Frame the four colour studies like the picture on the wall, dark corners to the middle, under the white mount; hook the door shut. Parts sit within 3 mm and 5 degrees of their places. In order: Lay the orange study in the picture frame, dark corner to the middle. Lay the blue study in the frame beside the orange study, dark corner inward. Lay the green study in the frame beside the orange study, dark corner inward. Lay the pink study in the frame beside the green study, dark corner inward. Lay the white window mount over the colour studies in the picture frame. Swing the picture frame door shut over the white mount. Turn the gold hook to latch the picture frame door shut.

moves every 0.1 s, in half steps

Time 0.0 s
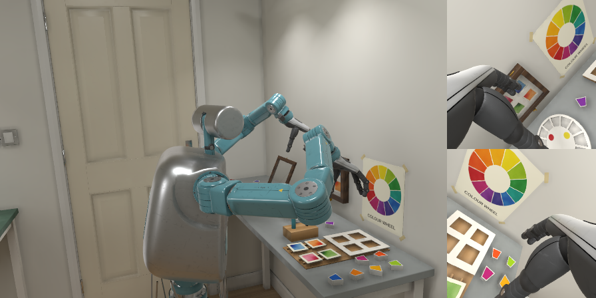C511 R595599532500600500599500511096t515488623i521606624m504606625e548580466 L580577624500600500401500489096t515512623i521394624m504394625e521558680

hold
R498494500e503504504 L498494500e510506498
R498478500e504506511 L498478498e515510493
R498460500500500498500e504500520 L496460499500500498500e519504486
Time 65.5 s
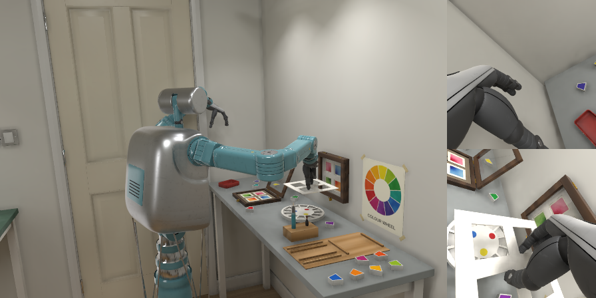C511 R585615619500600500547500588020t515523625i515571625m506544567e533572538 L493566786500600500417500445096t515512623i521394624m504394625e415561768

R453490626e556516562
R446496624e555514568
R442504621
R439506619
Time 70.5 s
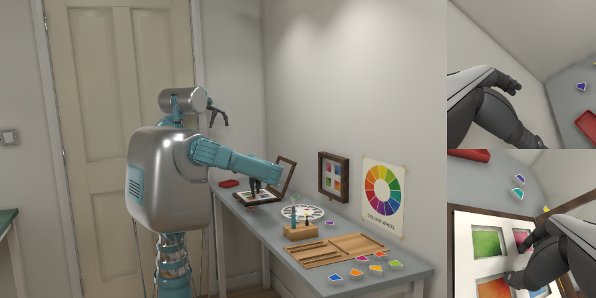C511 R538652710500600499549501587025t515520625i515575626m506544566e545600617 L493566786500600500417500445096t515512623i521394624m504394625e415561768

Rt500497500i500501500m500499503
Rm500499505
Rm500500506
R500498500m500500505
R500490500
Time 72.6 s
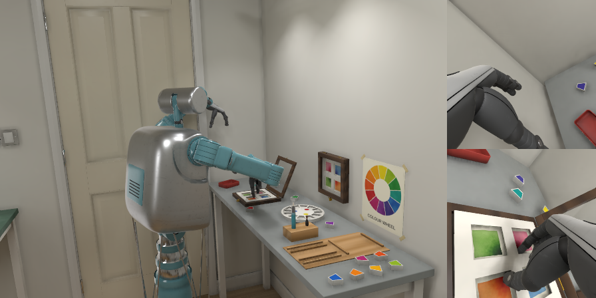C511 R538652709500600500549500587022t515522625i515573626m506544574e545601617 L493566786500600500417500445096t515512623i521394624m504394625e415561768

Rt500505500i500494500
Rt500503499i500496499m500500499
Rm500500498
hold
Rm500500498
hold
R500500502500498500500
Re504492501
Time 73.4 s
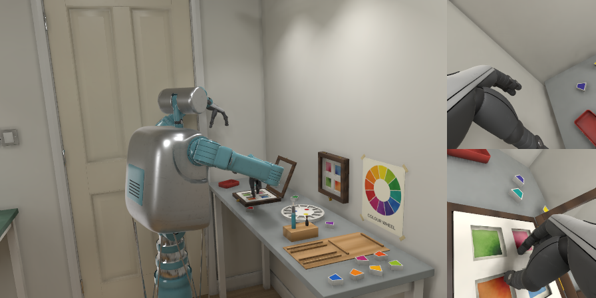C511 R538652709500600500549500587020t515522624i515571625m506544571e545601617 L493566786500600500417500445096t515512623i521394624m504394625e415561768

R498500500500498500500
hold
R500500500500498500500
hold
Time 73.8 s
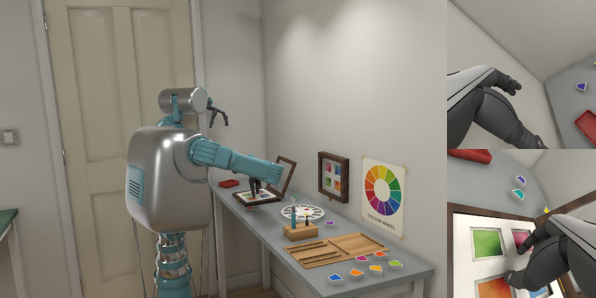C511 R538652710500600500547500588019t515523624i515570625m506544571e546600617 L493566786500600500417500445096t515512623i521394624m504394625e415561768

hold
Rt500501500m500500499
Rm500500503
hold
Rt500501500i500499500m500500501
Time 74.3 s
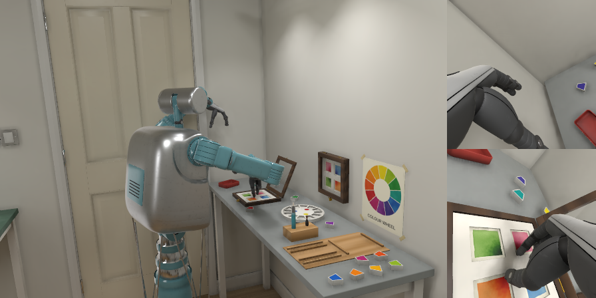C511 R538652710500600500547500588015t516526624i515568625m506543572e546600617 L493566786500600500417500445096t515512623i521394624m504394625e415561768

hold
Rm500500498
Rt500499500i500501500m500500502
Rt500501500i500499500m500500501
Rm500500499
Rt500502500i500499500
Rt499500500i500500501m500500502
Ri500501500m500500502
Rt500498500i500502500m500500502
Rt500495500i500504500
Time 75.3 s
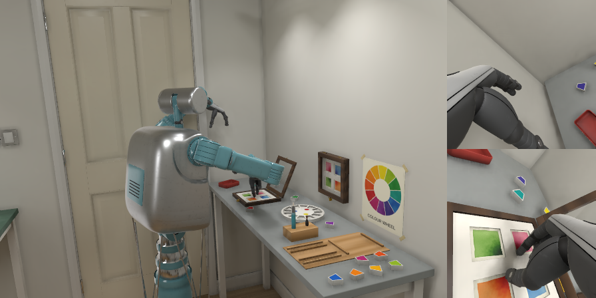C511 R538652710500600500547500588016t515526624i516569625m507543574e546600617 L493566786500600500417500445096t515512623i521394624m504394625e415561768

Rt500493500i500506500
hold
hold
hold
R500490500
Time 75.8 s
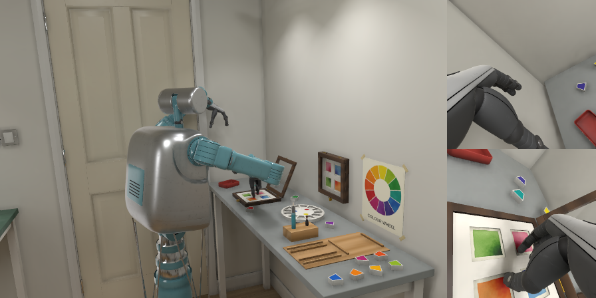C511 R538652710500600500547500588024t515519624i515574625m507543574e546600617 L493566786500600500417500445096t515512623i521394624m504394625e415561768

R500482500
R500484500
R500492500
hold
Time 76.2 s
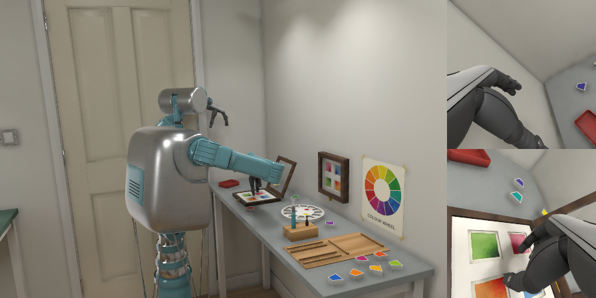C511 R538649709500600500547500588024t515519624i515574625m507543574e547599617 L493566786500600500417500445096t515512623i521394624m504394625e415561768

hold
R502486502t500498500i499502500
R505466505500502498500t500497500i499503500
R515442513504508497500i500503500
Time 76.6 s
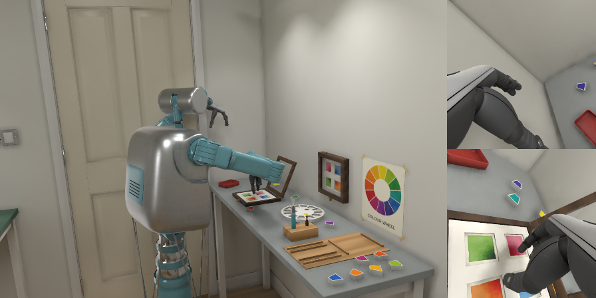C511 R538646710500600500548500588027t515518624i515576625m507543574e547597618 L493566786500600500417500445096t515512623i521394624m504394625e415561768

R528424525507514496500
R542406534511520492500
R551396540514526489500e501448535
R558392543516530488500e498444539
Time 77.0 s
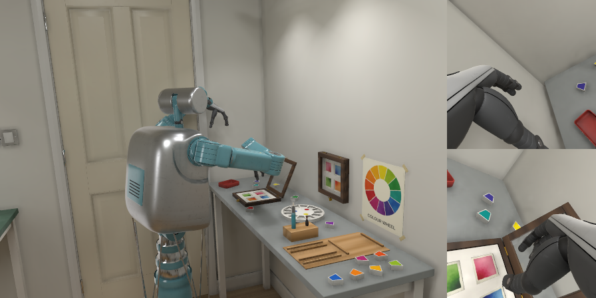C511 R547627717506600507559491580029t515517624i515577625m507543574e548589623 L493566786500600500417500445096t515512623i521394624m504394625e415561768

R561394546516530487500e491446545
R568404549512526487500e486448548
R572414550510522490500e480448549
R573436544508516490500
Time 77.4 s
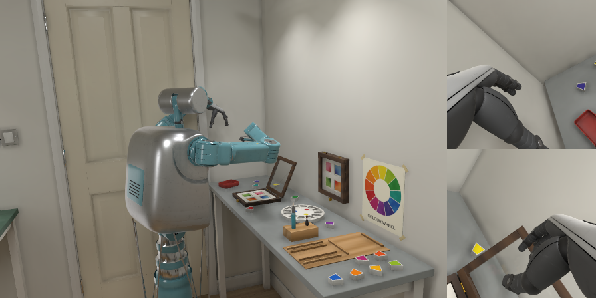C511 R561606728516598514572479566029t515517624i515578625m507543574e545577633 L493566786500600500417500445096t515512623i521394624m504394625e415561768

R569460537505512493500
R563490530503508495500
R558510523
R550528516
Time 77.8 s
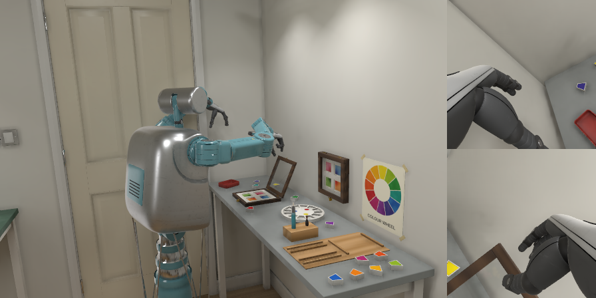C511 R574602734520597515576475560029t515517624i515578625m507543574e540573640 L493566786500600500417500445096t515512623i521394624m504394625e415561768

R539540512502500498500e490506512
R515546505e500506500
R493546497
R478540492
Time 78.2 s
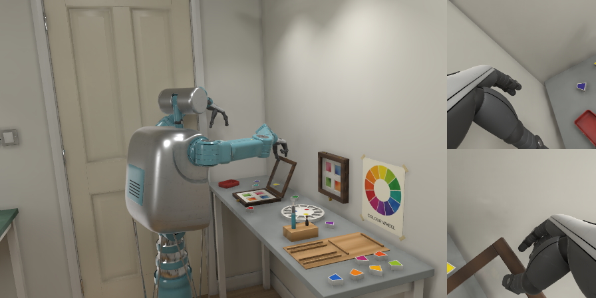C511 R578610736521597516576474560029t515517624i515578625m507543574e539575641 L493566786500600500417500445096t515512623i521394624m504394625e415561768

R469530490
R461508490
R456486487
R446474485i500499500m500500501
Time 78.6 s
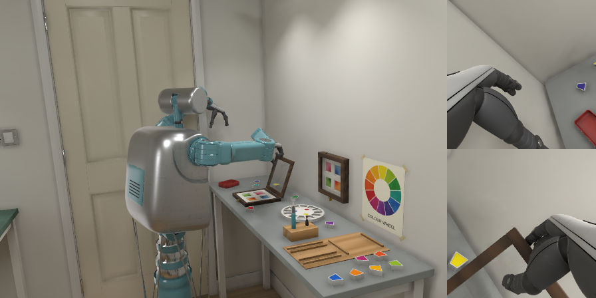C511 R571613733521596516576474560029t515517624i515578625m506543574e541578637 L493566786500600500417500445096t515512623i521394624m504394625e415561768

R437472485e510486488
R433476481e508486490
R428482480e505492493
R428492478e502498498
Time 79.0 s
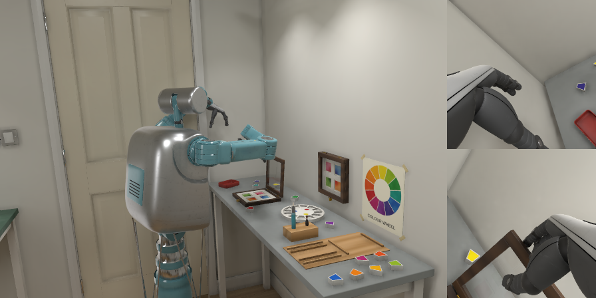C511 R557608729521596516575473560029t515516624i515578625m506543575e543576635 L493566786500600500417500445096t515512623i521394624m504394625e415561768

R426500481
R425512483503500495500
R426520487508500488500
R427530491514500481500
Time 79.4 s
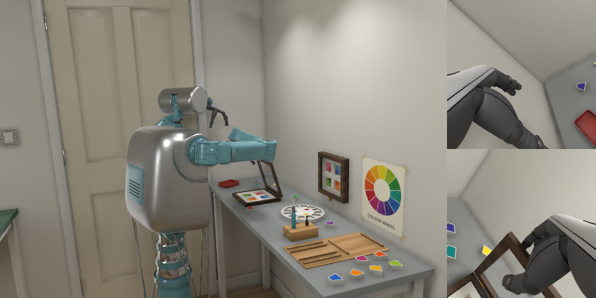C511 R541609725525595519574468559029t515516624i515578625m506543575e543579635 L493566786500600500417500445096t515512623i521394624m504394625e415561768

R427536491517500476500
R430542488519500474500
R437546483519500475500
R443552481518500478500
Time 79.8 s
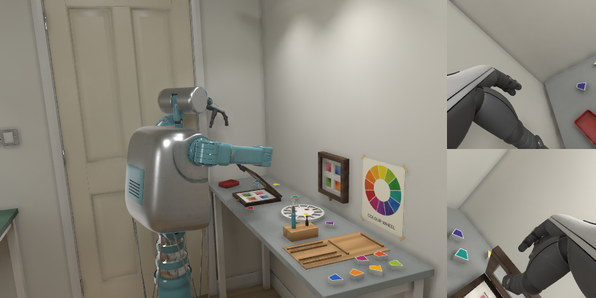C511 R527618723541585532567448553029t515516624i515577625m506543575e538587638 L493566786500600500417500445096t515512623i521394624m504394625e415561768

R450554484516500480500e471556510
R456556487513500483500e468572503
R463558487511500485500e464580495
R471556490510500488500e465572489
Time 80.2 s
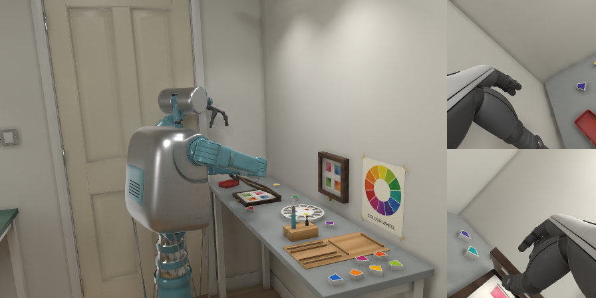C511 R518629720552575541559434547029t515516624i515577625m506543575e532601639 L493566786500600500417500445096t515512623i521394624m504394625e415561768

R478552492506500491500e468562486
R483548495503500493500t501501501e472554483
R487544497503500495500e474548483
R491538498e478536484
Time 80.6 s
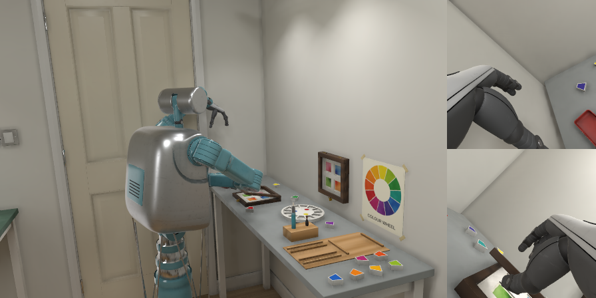C511 R514639719556571543555429544030t515516625i515577625m506543575e525613636 L493566786500600500417500445096t515512623i521394624m504394625e415561768

R493532497t500501500e485528487
R496524499e487522488
R496520499e488520490
R496512499e490518490
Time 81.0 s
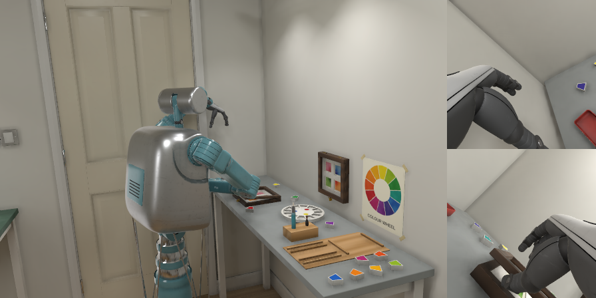C511 R513645718556570544555429544030t515516625i515577625m506543575e522618633 L493566786500600500417500445096t515512623i521394624m504394625e415561768

R493508497e490516492
R493506497t500501499e488514492
R491506498e488516492
R489506496e486516493
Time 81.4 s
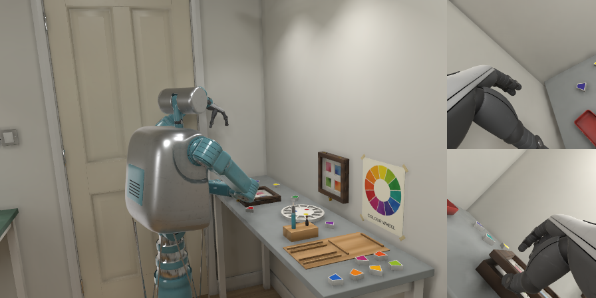C511 R511646718556571544555429544029t516517624i515577625m506543575e520622631 L493566786500600500417500445096t515512623i521394624m504394625e415561768

R487504497t499500500e486514493
R489502498e489508496
R496500499t500499500
hold
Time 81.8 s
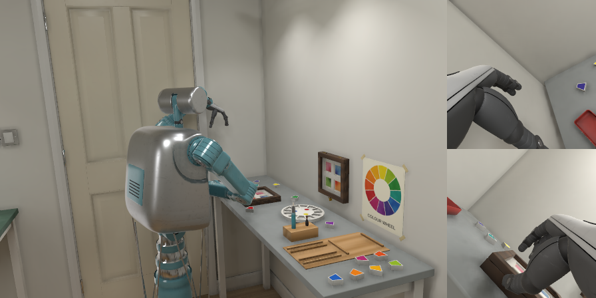C511 R510647717556571544555429544029t515516624i515577625m506543575e518624631 L493566786500600500417500445096t515512623i521394624m504394625e415561768

hold
hold
R498490500493490506500t500505500i500495500e511504485
R498478500486480511500t500511500i500489500e523502475
R496462501481468514500t500512500i500489500
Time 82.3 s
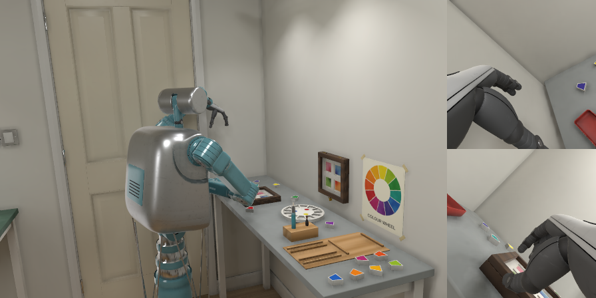C511 R509645717550575544555434551023t515520624i515573625m506543575e520624628 L493566786500600500417500445096t515512623i521394624m504394625e415561768

R492450502475458516500t500502500i500498500m500500499
R492444500468452515500t500499500i500499500
R493444495466452511500t500502500i500498500
R493450487467454507500t500502500e560434492
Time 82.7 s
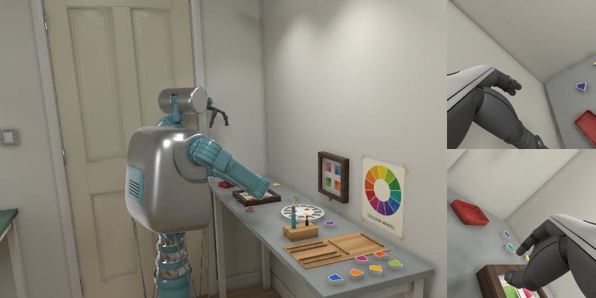C511 R507634717529588538539453579016t515524624i515568625m507543574e532615625 L493566786500600500417500445096t515512623i521394624m504394625e415561768

R495462478468456505500t500501500i500499500m500500501
R503480465468456503500t500501500i500499500
R509500453467456499500t500502500i500498500m500500499
R514524448467454497500t500501500i500499500m500501500
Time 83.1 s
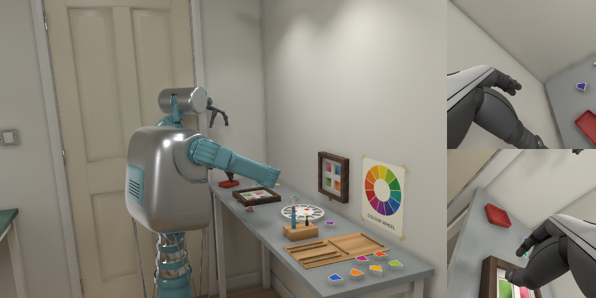C511 R507630709518595524510474596013t515527624i515566625m507543574e543603620 L493566786500600500417500445096t515512623i521394624m504394625e415561768

R516546448466452495500t500502500i500497500
R514562452470458492500t500502500m500500499
R512566459476466491500t500501500i500499500m499500500
R507558474484476493500i500501500e507494486
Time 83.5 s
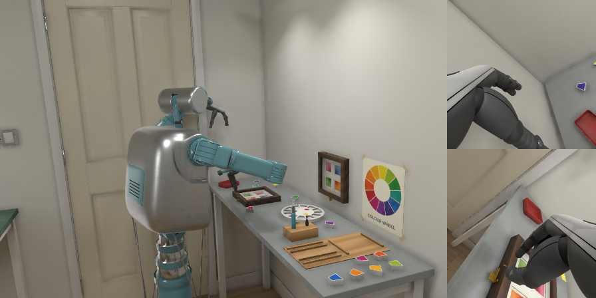C511 R510641699519598509479495598010t516528624i516564625m506544573e549598612 L493566786500600500417500445096t515512623i521394624m504394625e415561768

R501542487491484496500m500500501
R501524496495492497500
hold
hold
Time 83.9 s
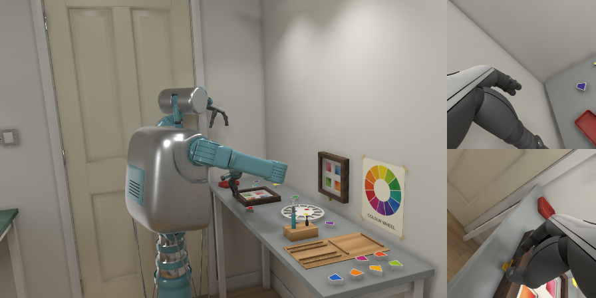C511 R510647697521598506472500596011t516528624i516565625m506544574e549598611 L493566786500600500417500445096t515512623i521394624m504394625e415561768

hold
hold
hold
R498500500
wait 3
R502520500
R504538501498500502500
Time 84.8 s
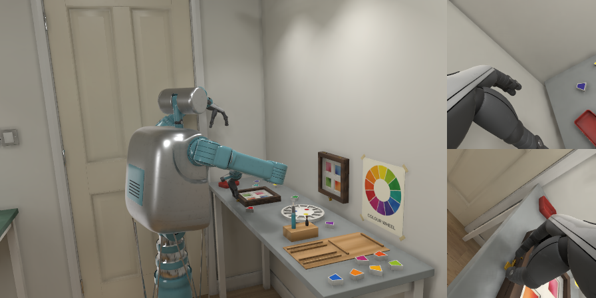C511 R510650697520598506472500596011t516528624i516565625m506544574e549599611 L493566786500600500417500445096t515512623i521394624m504394625e415561768

R509540502
R511530504500500500500
R509518502
hold
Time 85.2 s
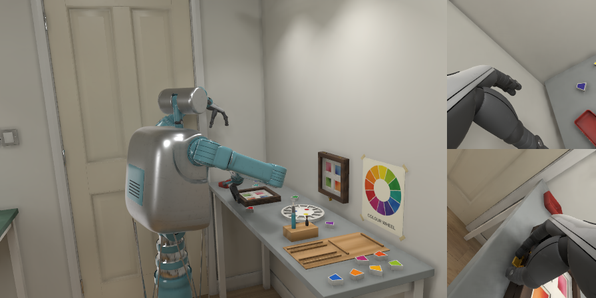C511 R512655698520598506472500596011t516528624i516564625m506544574e548601610 L493566786500600500417500445096t515512623i521394624m504394625e415561768

hold
Ri499501500
hold
Rt500505500i500496500
hold
R500500500498500498500i501495500
Rt500504500i501494500
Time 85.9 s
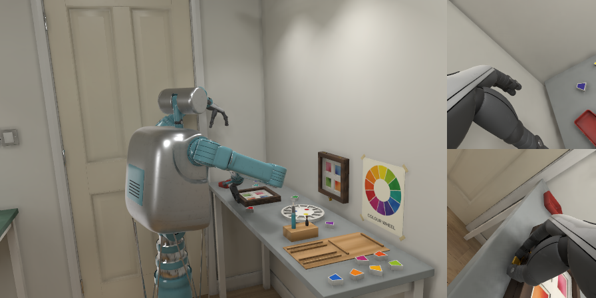C511 R512655698520598505472501596005t516533624i515562626m506544574e548601610 L493566786500600500417500445096t515512623i521394624m504394625e415561768

Rt499504500i500494500
Ri500499500
Rt500505498i501492497
Rt502516494i503481492m500500497
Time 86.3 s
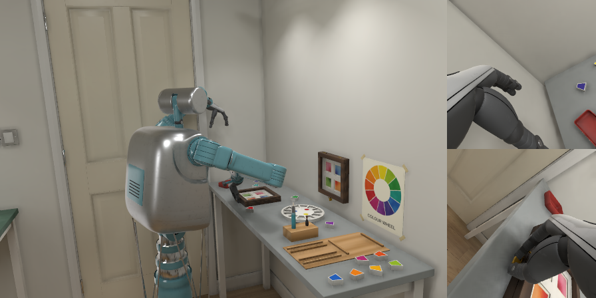C511 R512655698521598505472501596002t515535624i516560626m506544574e547601611 L493566786500600500417500445096t515512623i521394624m504394625e415561768

R500500500496500499500t503526488i505471486
R500496502489500498500t504528487i506470485m500500497
R499494504483500495500m500500497
R497494507474500493500t503527488m500500497
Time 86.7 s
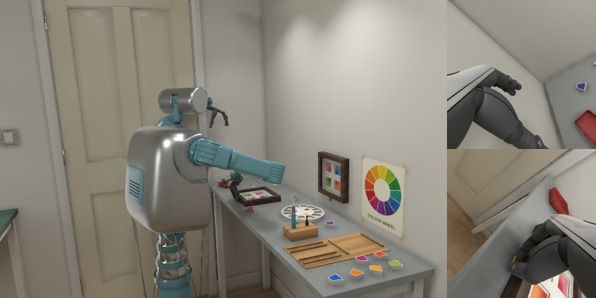C511 R512655698523597496472511595000t516536624i516559625m507544570e547599615 L493566786500600500417500445096t515512623i521394624m504394625e415561768

R498494509465500491500m500500497
R496494509463500489500m500500497
R496494509463500489500
R498494511463500489500m500500497
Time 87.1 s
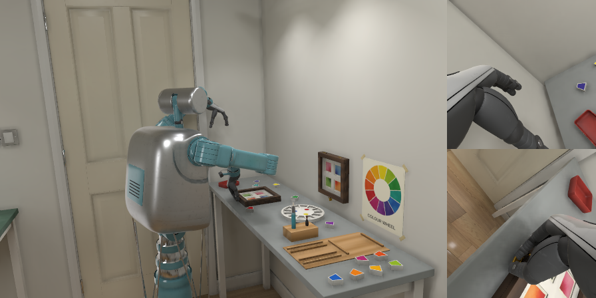C511 R512653699530591470474538589000t515536624i516558625m507544567e543593629 L493566786500600500417500445096t515512623i521394624m504394625e415561768

R498496509465500491500
R498498509472500492500m500500497
R497498507478500492500
R497498505483500495500e473506528
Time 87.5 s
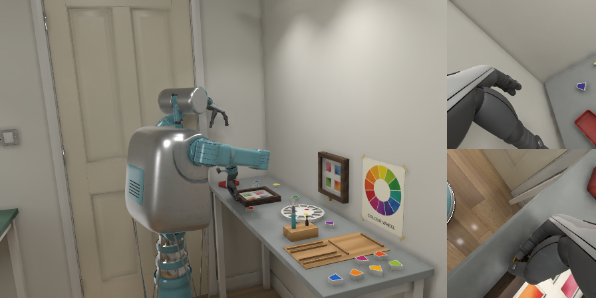C511 R511653699536581453477556579000t515536624i516558625m507544564e536590640 L493566786500600500417500445096t515512623i521394624m504394625e415561768

R498498502489500498500m500501498
hold
hold
R500498500502500500500t503521491i504477490
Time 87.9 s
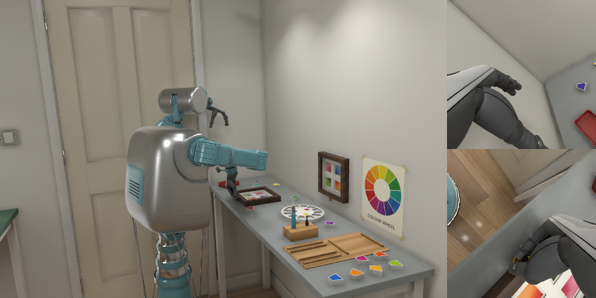C511 R511653699536579450477559578000t515536624i516558625m507545562e534591642 L493566786500600500417500445096t515512623i521394624m504394625e415561768

Rt501507498i501492498
Rt500499500i499500500m500500501
R500500500502500502500t500498500i499501500
Rt500498500i500501499
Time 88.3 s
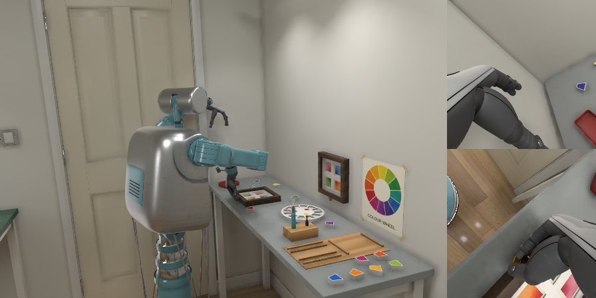C511 R511652699535580452477558578004t515534624i515561626m507545563e534591642 L493566786500600500417500445096t515512623i521394624m504394625e415561768

R500500500502500500500t500498500i500502499
R500500498509500502500t500497500i500503500
R501500496520500506500i500503500
R503500493535500509500i500501500m500499501
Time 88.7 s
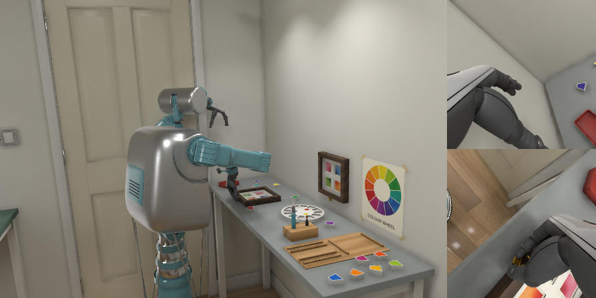C511 R511653699533585460475549584008t515531624i516564625m507545563e537592638 L493566786500600500417500445096t515512623i521394624m504394625e415561768

R504498491548500512500t500499500m500498503
R504498489554500515500t500499500m500498504
R503500487554500515500
R502500489548500514500m500500502
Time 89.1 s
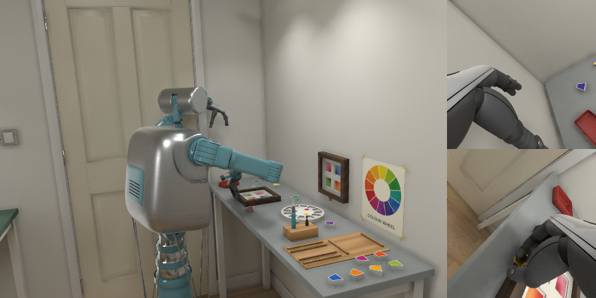C511 R512653698523597496472511595008t515531624i516564625m507543567e546599619 L493566786500600500417500445096t515512623i521394624m504394625e415561768

R500500492539500512500m500500502
R501502494530500508500
R501502496522500506500m500501502
R502502498
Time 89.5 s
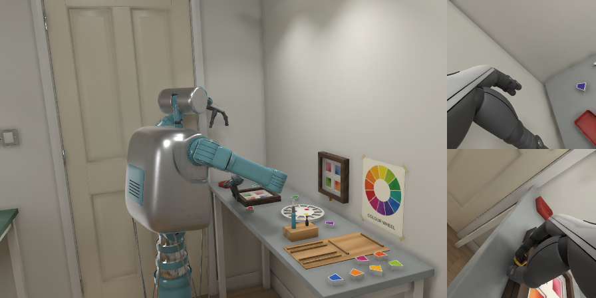C511 R512653698517597515472490596008t515530624i516564625m507543569e547605605 L493566786500600500417500445096t515512623i521394624m504394625e415561768

Rm500500502
Rm499500502
Ri499500500
Rm500500502
Rt500503500i500496500m500500503
Rm500500503
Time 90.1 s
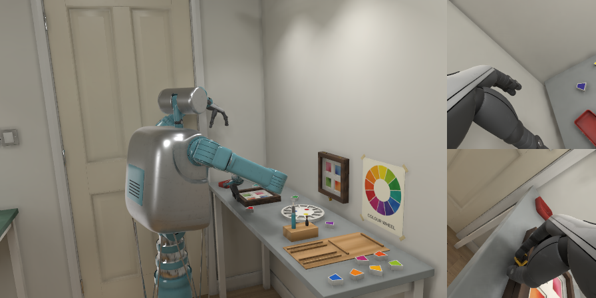C511 R512653698517597515472490596006t515532624i515562625m506543573e546606605 L493566786500600500417500445096t515512623i521394624m504394625e415561768

Ri501495500
R500498500t500503501i500501500
Ri500501500
Rt500503500
